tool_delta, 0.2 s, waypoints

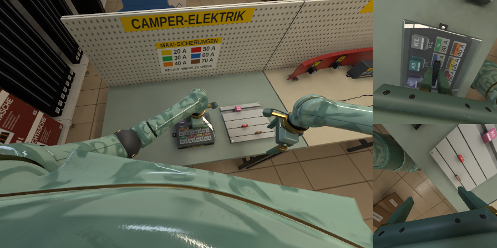R 346 515 208, -1 100 1, 30 0 95, 110. L 42 604 313, 0 100 0, 15 0 -99, 13. Base. Camera 686, 0 88 47, 100 0 0

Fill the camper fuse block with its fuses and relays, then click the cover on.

R500501501500500500500 L500500512500500500487 B500500500
